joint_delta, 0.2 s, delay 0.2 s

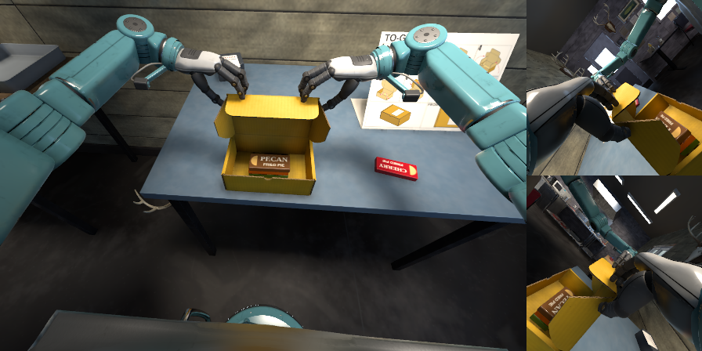R joints 82 25 -59 50 130 -79 -82, 592 -87 1028, 1 54 -84, -12 83 54, 47, tips 15 15 124, 21 76 125, 4 78 124. L joints 84 26 -61 46 133 -83 -85, 594 113 1028, 0 -54 -84, 14 83 -53, 48, tips 15 -14 125, 21 -76 125, 5 -77 123. Torso joints 279. Base. Head 4 54. Camera 149 5 1325, 59 4 -81, 7 -100 0

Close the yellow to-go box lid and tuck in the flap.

R453549494647470582491487t500508500i500496500m500501502 L452560496663479591490488t500491499i500504500m500499502 B500500500 E501500
